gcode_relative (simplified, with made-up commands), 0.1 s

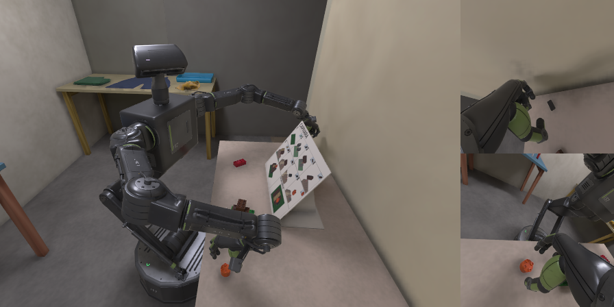R 454 -328 56, -1 -2 -100, -97 24 0, 62, tips 15 8 124, 23 86 125, 6 86 125, -10 40 66, -21 39 60. L 599 542 85, 0 0 -100, -70 -72 0, 28, tips 16 -17 107, 16 -77 108, 6 -44 74, -10 -40 66, -21 -39 60. Base. Camera 607 -697 680, -32 79 -52, 92 39 2

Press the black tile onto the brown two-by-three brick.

T2 G91 G1 X1.1 Y1.1 Z-12.4 A0.0 B0.0 C0.0 S28.2
